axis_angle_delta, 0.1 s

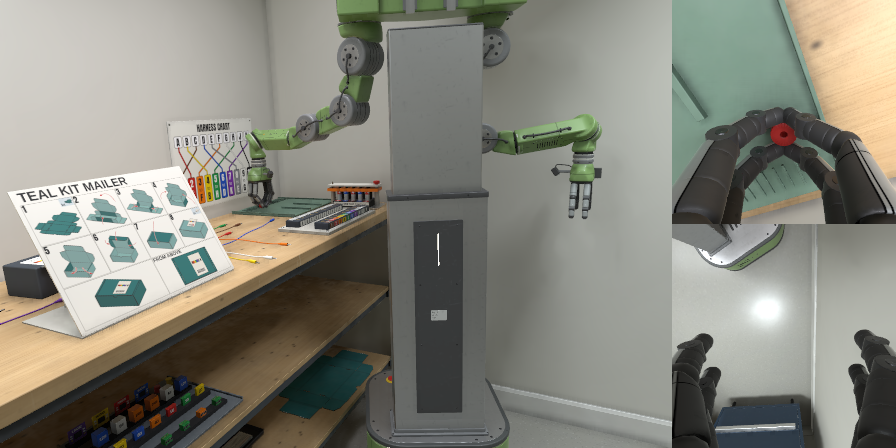R 40 -478 37, 0 0 -100, 89 -46 0, 126, tips 18 -74 147, 18 74 147, -18 74 147, -18 -74 147. L 389 617 40, -1 0 -100, -67 75 1, 0, tips 19 5 147, 18 -7 147, -18 -6 146, -18 6 147. Base. Camera -1508 200 370, 97 6 -22, 5 -100 -5

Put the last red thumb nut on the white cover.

right position: 0.0 0.0 0.0
left position: 0.0 -0.1 0.4; rotation: -0.89 -0.06 0.45 0.1; thumb: 0.0 -0.8 -0.3; index: 0.0 1.2 -0.5; middle: 0.0 1.0 -0.4; ring: 0.0 -1.1 -0.5
base: 0.0 0.0 0.0
